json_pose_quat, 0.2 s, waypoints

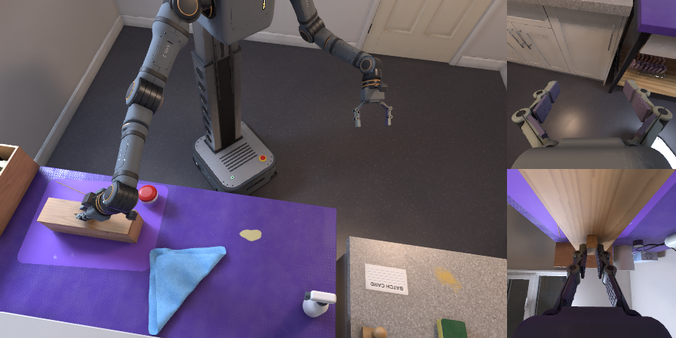R 345 -767 117, -51 -52 -68, 71 -70 0, 15. L 614 232 66, 72 -44 -54, -51 -86 2, 106. Camera 924 -610 1011, -39 33 -86, 60 80 3
{"right": {"position": [0.345, -0.767, 0.117], "rotation": [0.153, 0.847, 0.354, -0.367], "gripper": 0.015}, "left": {"position": [0.614, 0.232, 0.066], "rotation": [0.138, 0.847, -0.228, 0.460], "gripper": 0.106}}

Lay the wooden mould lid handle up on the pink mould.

{"right": {"position": [0.345, -0.767, 0.115], "rotation": [0.153, 0.847, 0.355, -0.366], "gripper": 0.042}, "left": {"rotation": [0.138, 0.846, -0.228, 0.461]}}
